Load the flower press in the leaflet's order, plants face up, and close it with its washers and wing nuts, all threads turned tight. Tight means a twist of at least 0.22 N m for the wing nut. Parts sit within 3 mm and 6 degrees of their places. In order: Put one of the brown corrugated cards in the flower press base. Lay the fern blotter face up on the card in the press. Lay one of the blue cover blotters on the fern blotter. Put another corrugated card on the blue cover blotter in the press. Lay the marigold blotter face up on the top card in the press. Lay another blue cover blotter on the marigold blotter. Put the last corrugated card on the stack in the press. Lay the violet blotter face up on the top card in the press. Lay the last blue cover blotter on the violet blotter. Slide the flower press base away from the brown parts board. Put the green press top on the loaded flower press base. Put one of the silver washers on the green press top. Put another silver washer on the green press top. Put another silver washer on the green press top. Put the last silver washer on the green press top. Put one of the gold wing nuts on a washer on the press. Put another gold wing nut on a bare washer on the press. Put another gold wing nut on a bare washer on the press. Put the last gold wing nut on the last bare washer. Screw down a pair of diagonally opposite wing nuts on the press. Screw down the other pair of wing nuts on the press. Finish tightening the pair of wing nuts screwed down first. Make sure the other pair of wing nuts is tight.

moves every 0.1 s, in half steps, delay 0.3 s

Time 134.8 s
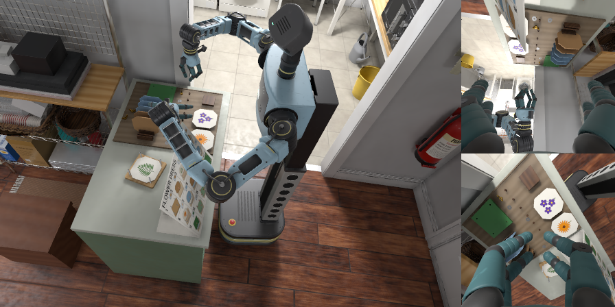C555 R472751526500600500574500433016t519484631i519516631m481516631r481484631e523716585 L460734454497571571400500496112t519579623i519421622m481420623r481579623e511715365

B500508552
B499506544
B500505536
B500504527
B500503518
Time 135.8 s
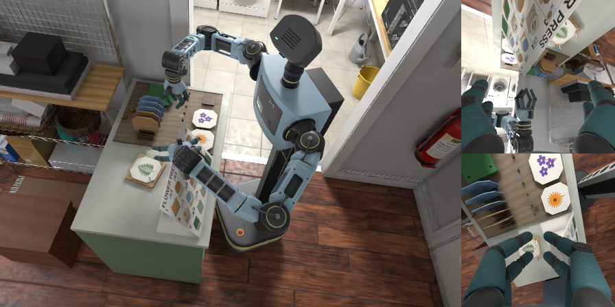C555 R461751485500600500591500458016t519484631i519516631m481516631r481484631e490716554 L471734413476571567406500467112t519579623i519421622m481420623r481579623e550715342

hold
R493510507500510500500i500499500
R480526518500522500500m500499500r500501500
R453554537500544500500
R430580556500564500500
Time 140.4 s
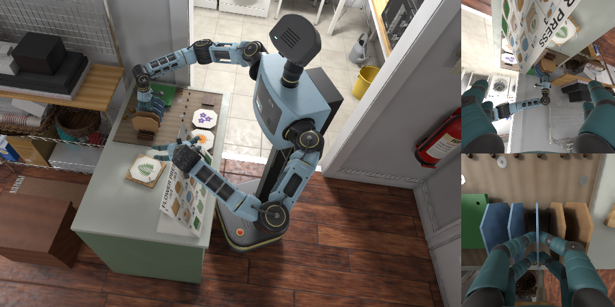C555 R419800518500600500490500400000t519493630i519506631m481506631r481493631e489729546 L471734414476571567406500467112t519579623i519421622m481420623r481579623e550715343

R515402491489498498500
R530388481480494495500
R549378470466490491500
R565368460456488487500
R574364452447484486500
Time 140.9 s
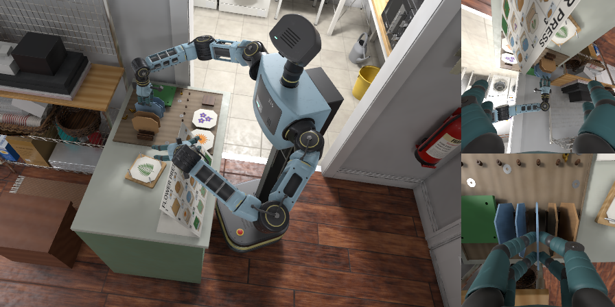C555 R420789517500600498491498400000t519493630i519506631m481506631r481493631e490725550 L471734414476571567406500467112t519579623i519421622m481420623r481579623e550715343

R580362446443484486500
R584362444440482484500
R584362444440482484500
R582366440441482485500
R579376434446482485500
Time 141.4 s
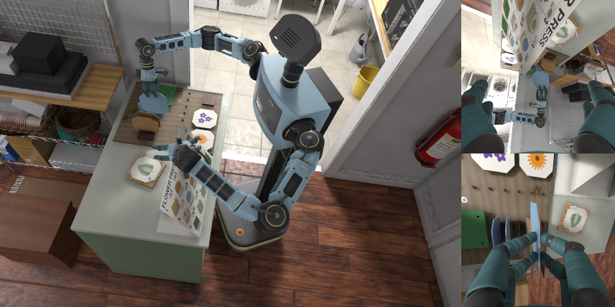C555 R430767510506597475496475403000t519493630i519506631m481507631r481493631e496718560 L471734414476571567406500467112t519579623i519421622m481420623r481579623e550715343

R570402421455484489500
R559428405466484493500
R549456387477486500500
R540476374485488502500
R536488367490490505500
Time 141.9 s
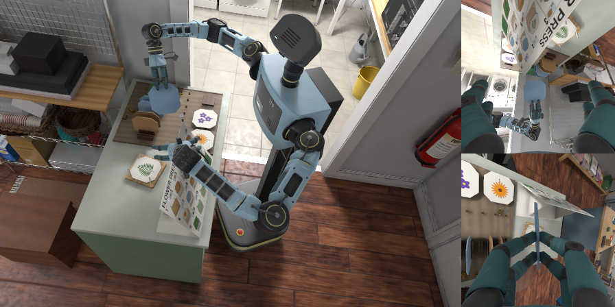C555 R446739496520578441503439421000t519493630i519506631m481506631r481493631e501714565 L471734414476571567406500467112t519579623i519421622m481420623r481579623e549715343

R533494363493490507500
R533494363494490510500
R533496363494490510500
R533496363494492510500
R532496365495492508500
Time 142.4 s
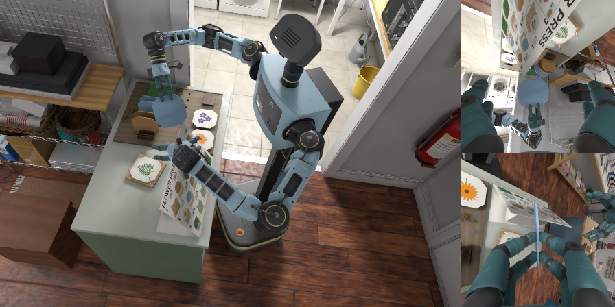C555 R454734472524572435511431428000t519493630i519506631m481506631r481493631e494718558 L471734414476571567406500467112t519579623i519421622m481420623r481579623e549715343

R532496369495492508500
R530496380495492508500
R525496403
R520496430497496505500
R513498461t500511495m500480488
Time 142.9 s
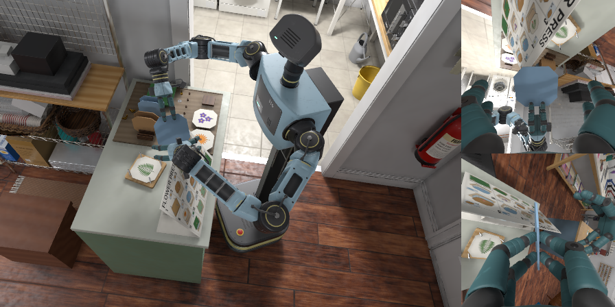C555 R460733446524572434519430431000t519493630i519506631m481506631r481493631e485723542 L471734414476571567406500467112t519579623i519421622m481420623r481579623e549715343

R507498481
hold
hold
hold
L499506506502500501500
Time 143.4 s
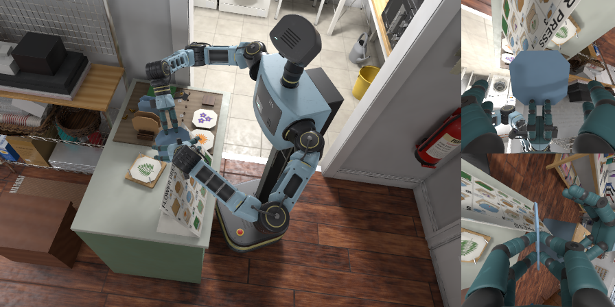C555 R463733432524571434524430433000t519493630i519506631m481506631r481493631e481723532 L471734414476571567406500467112t519579623i519421622m481420623r481579623e550715343

L496514514503500502500
L489528526508500503500
L483538534510500504500
L482544541510500504500
L484542542508498503500
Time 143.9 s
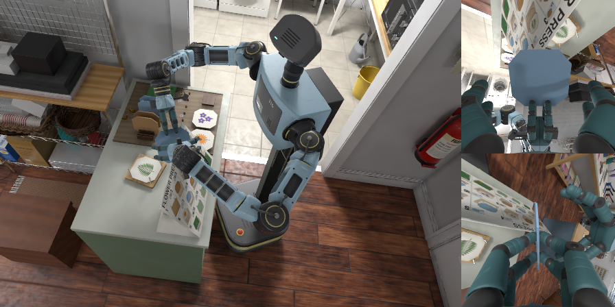C555 R463733432523571434524430433000t519493630i519506631m481506631r481493631e481723532 L470734414476570567406500467112t519579623i519421622m481420623r481579623e549715343

L488536535505498503500
L492526528
L497516517
hold
L501502506
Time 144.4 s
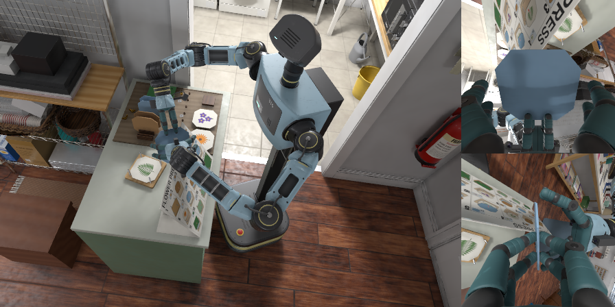C555 R463733432523571434524430433000t519493630i519506631m481506631r481493631e481723532 L467742422475566571406500467112t519579623i519421622m481420623r481579623e546720346

hold
hold
Lt500494504i500504503m500507504r500493504
Lt500489507i500510507m500512507r500489507
Li500510507
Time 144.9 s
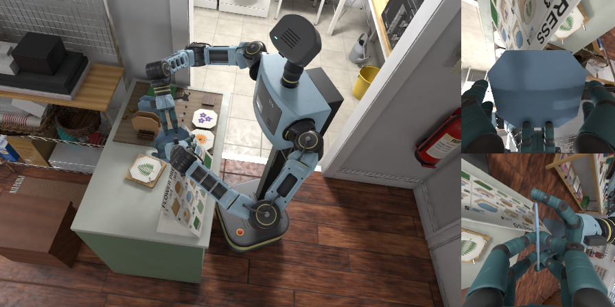C555 R463733432523571434524430433000t519493630i519506631m481506631r481493631e481723532 L466744424474565571406500466112t519579623i519421622m481420623r481579623e546721347

Lt500495503i500503503m500499500r500496503
Lt500498500i500502500m500503501r500497501
Lt500495502i500507503m500509504r500492503
Li500508503m500511504
Lt500496502i500508503
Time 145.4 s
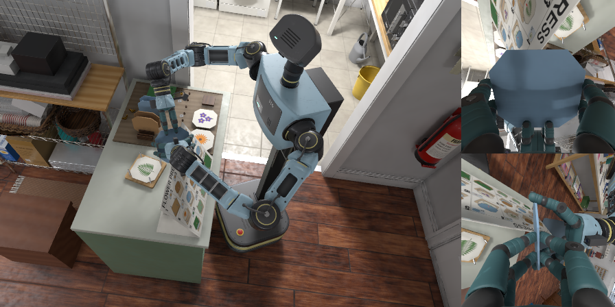C555 R463733432523571434524430433000t519493630i519506631m481506631r481493631e481723532 L466744424474565571406500466112t519572628i519425627m481425626r481573627e546721347

Lm500509504
Li500506503
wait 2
Rt500505498i500490495m500489495r500510495
Rt500501500i500501500m500499500r500499500
Rt500498500i500502500m500502500r500498500
Rt500496500i500504500m500504500r500496500
Rt500493500i500508500m500508499r500493500
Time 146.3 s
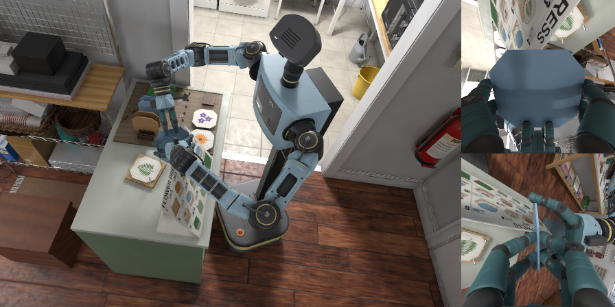C555 R463733432523571434524430433000t519492630i519507631m481507631r481493631e481723532 L466744424474565571406500466112t519572628i519426627m481427627r481572627e546721347

Rt500492501r500493500
Rt500496501m500505500r500495500
Rr500498500
hold
hold
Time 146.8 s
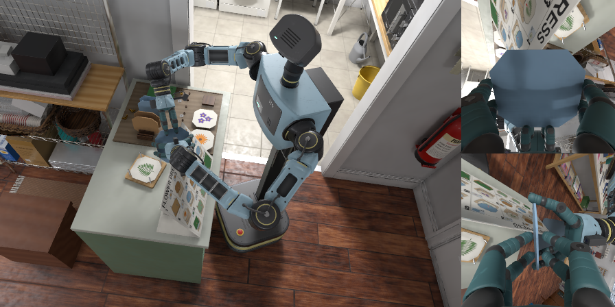C555 R463733432523571434524430433014t519484631i519515631m481515631r481485631e481723532 L466744424474565571406500466112t519572628i519426627m481427627r481572627e546721347

R499492509
R495480520
R487474537502500501500 L503500499
R477476556506502501500 L504500498498500499500
R463500576513506501500 L511502486492498495500
R449538591525512501500 L521506466482496491500
R438574600534516502500 L535510437467494484500
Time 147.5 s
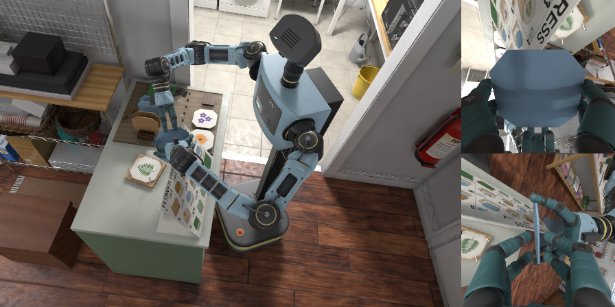C555 R461730435523571434524430433016t519484631i519516631m481516631r481484631e481722534 L466744424474565571406500466112t519572628i519426627m481427627r481572627e546721347

R430596605538520503500 L547516405451492477500
R428608608543520503500i500499500 L558518383441490470500
R425612609543520503500 L562520369433488468500
R424614611545520504500 L560514365431486467500
R424614611545520504500 L556508368432486470500
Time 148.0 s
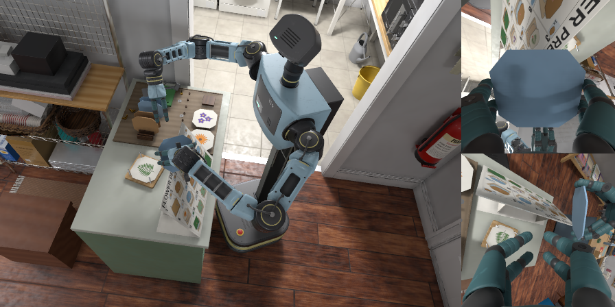C555 R450741454517582446518443419016t519484631i519516631m481516631r481484631e483720541 L471747413478579557407501463112t519572628i519426627m481427627r481572627e548717344

R425612609543522506500 L547504379438486471500
R426610607543522506500 L539500395446488476500
R431608603542522507500 L529496419458492481500
R434604598540520508500 L519496446470494488500
R440598590537518509500 L512496470
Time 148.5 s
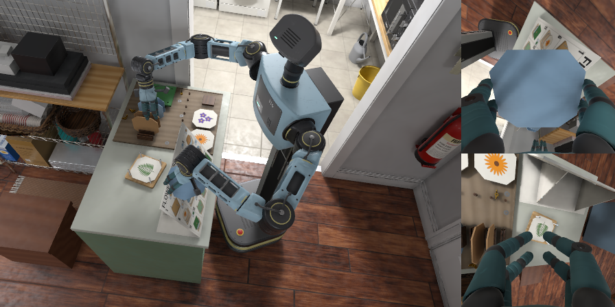C555 R434763475510595469506469405015t519484631i519515631m481516631r481484631e485721544 L482750387493598517411502454112t519572628i519426627m481427627r481572627e552708340

R445590581533516511500 L507498485490498496500
R455576569527514510500 Li500505502
R468558551521512508500
R480536532515508507500
R489518517
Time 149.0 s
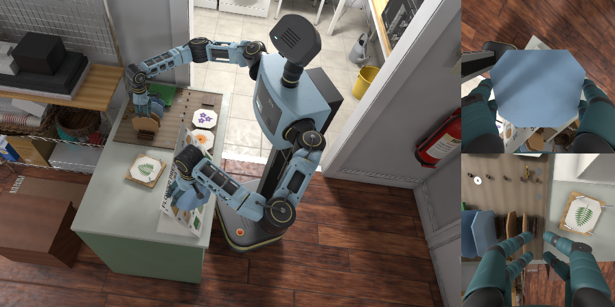C555 R421783494503600492495493400015t519484631i519515631m481516631r481484631e484723541 L485750378499600501413500450112t519572628i519426627m481427627r481572627e552706340

hold
hold
hold
hold
R504518500
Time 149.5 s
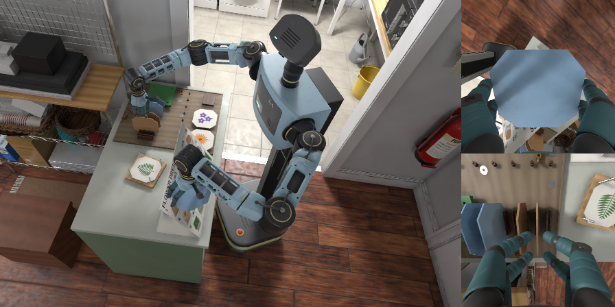C555 R417789500500600500491500400015t519484631i519515631m481516631r481484631e483725538 L485750377500600500413500450112t519572628i519426627m481427627r481572627e552705340

R504538500
R506554501
R503556502
R504544500
R502528501
hold
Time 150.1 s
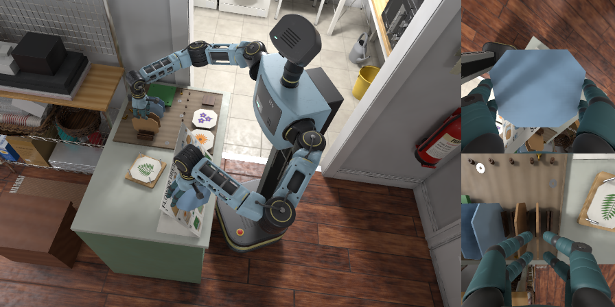C555 R417794500500600500490500400015t519484631i519515631m481516631r481484631e484726537 L485750377500600500413500450112t519572628i519426627m481427627r481572627e552705340

Rt500506500i500495500m500495500r500505500
hold
R503500499t500506500i500495500m500495500r500505500
Rt500506500i500495500m500495500r500505500
Rt500506500i500495500m500495500r500505500
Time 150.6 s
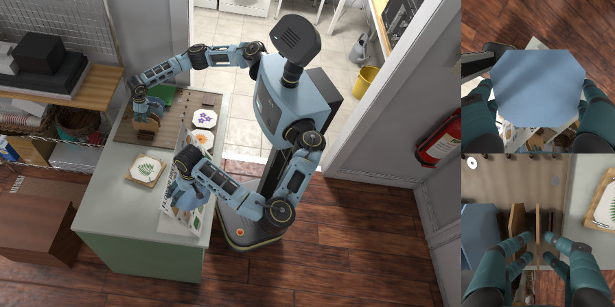C555 R417800500500600500490500400013t519485631i519514631m481515631r481485631e484728536 L485750377500600500413500450112t519572628i519426627m481427627r481572627e552705340

Rt500503500i500497500m500495500r500505500
Rt500500499i500500499m500500499r500505500
Rt500507497i500491496m500492496r500507497
Rt500512494i500483492m500484492r500514492
Rt500516492i500477488m500478488r500519488
